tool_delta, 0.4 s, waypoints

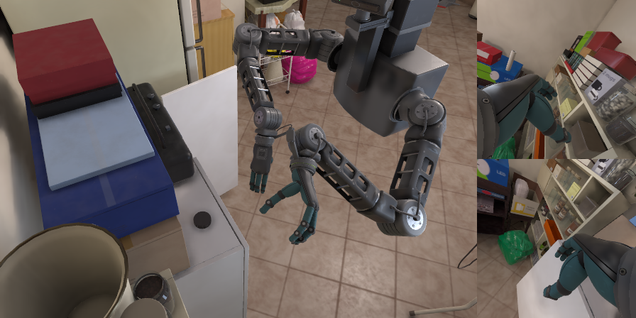R 83 939 779, 0 100 0, -24 0 -97, 70, tips 15 5 124, 21 90 126, 4 89 125, -12 90 122. L 90 672 434, -71 42 -56, -62 0 78, 82, tips 15 2 125, 21 -95 125, 4 -95 125, -12 -96 122. Base. Camera 2156, 0 73 69, 100 0 0

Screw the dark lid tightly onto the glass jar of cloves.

R500500500t500500500i500501500m500500500r500500500 L500500500500500500501t500500500i500501500m500500500r500500500 B538501500
